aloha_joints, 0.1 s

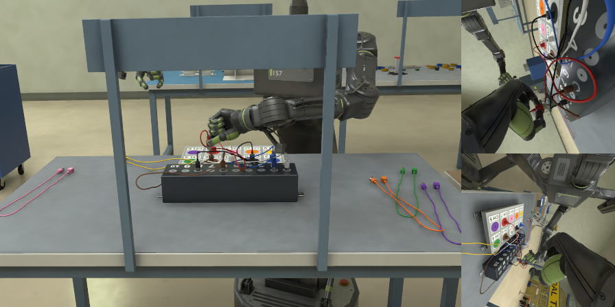R joints 90 92 -86 93 -24 83 27, 397 -368 271, 65 57 -51, -65 76 1, 13, tips 15 27 124, 15 66 125, 6 43 74, -10 40 66, -22 39 59. L joints 69 15 -67 56 130 -66 -151, 578 -78 162, 45 -77 -45, 86 50 0, 2, tips 18 -34 107, 18 -55 109, 6 -45 61, -10 -44 55, -23 -42 50. Torso joints 455. Base. Camera 1660 532 530, -85 -42 -31, -44 90 -2
[1.210, 0.255, -1.167, 0.972, 2.262, -1.156, -2.632, 0.02, 0.018, -0.034, 0.107, 0.018, -0.055, 0.109, 0.006, -0.045, 0.061, -0.010, -0.044, 0.055, -0.023, -0.042, 0.050, 1.570, 1.606, -1.504, 1.628, -0.419, 1.450, 0.474, 0.13, 0.015, 0.027, 0.124, 0.015, 0.066, 0.125, 0.006, 0.043, 0.074, -0.010, 0.040, 0.066, -0.022, 0.039, 0.059, 0.455, 0.000, 0.000, 0.000]

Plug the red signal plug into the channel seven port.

[1.174, 0.242, -1.154, 0.941, 2.258, -1.161, -2.676, 0.00, 0.019, -0.049, 0.098, 0.023, -0.037, 0.097, 0.007, -0.045, 0.061, -0.010, -0.044, 0.055, -0.022, -0.042, 0.051, 1.570, 1.606, -1.504, 1.628, -0.419, 1.449, 0.474, 0.13, 0.015, 0.027, 0.124, 0.015, 0.066, 0.125, 0.006, 0.044, 0.074, -0.010, 0.040, 0.067, -0.022, 0.039, 0.059, 0.455, 0.000, 0.000, 0.000]
